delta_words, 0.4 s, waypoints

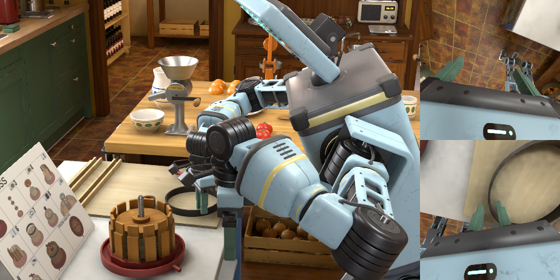R -28 905 1748, 0 100 -1, -35 1 94, 28. L 38 634 1096, 1 100 0, 6 0 100, 110. Base. Camera 944, 0 37 93, 100 0 0

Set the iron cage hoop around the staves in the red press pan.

R down 7 tipaway 0 L right 0 B500500500
